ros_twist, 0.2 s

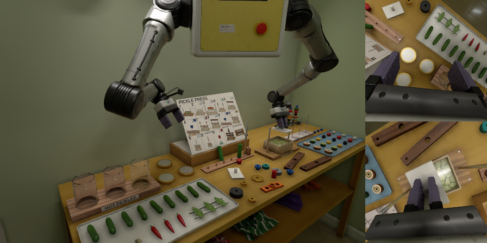R 351 -419 166, -49 -13 -86, -27 96 1, 12. L 93 214 279, -35 -50 -79, -83 55 2, 94. Base. Camera -874 232 594, 95 -5 -31, -5 -100 0

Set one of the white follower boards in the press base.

right_twist: {linear: {x: 0.039, y: -0.062, z: -0.145}, angular: {x: 0.01, y: -0.01, z: -0.02}}
right_gripper: {position: 0.000}
left_twist: {linear: {x: 0.000, y: 0.000, z: 0.000}, angular: {x: 0.00, y: 0.00, z: 0.00}}
left_gripper: {position: 0.094}
cmd_vel: {linear: {x: 0.000, y: 0.000}, angular: {z: 0.00}}
